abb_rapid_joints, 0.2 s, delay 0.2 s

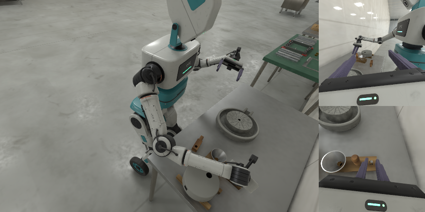R joints 51 30 -33 62 -103 78 -58, 630 -193 837, 23 58 -78, 93 -37 0, 28. L joints -8 41 37 109 -45 98 -50, 321 277 1057, 12 -99 -7, -98 -13 17, 128. Torso joints 335. Base. Camera 435 -739 1599, -36 62 -69, 82 57 8
T_ROB_R: MoveAbsJ [51.3,29.7,-33.1,61.8,-103.1,78.5,-58.1], vmax, fine, tool0;
T_ROB_R: g_MoveTo 28.5;
T_ROB_L: MoveAbsJ [-7.8,41.5,36.7,109.2,-45.1,97.9,-49.6], vmax, fine, tool0;
T_ROB_L: g_MoveTo 128.0;
Set_torso [334.8];
Set_base [0.0,0.0,0.0];

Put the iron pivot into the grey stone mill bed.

T_ROB_R: MoveAbsJ [50.4,27.2,-34.3,57.3,-103.7,75.0,-61.2], vmax, fine, tool0;
Set_base [-0.1,0.0,0.0];
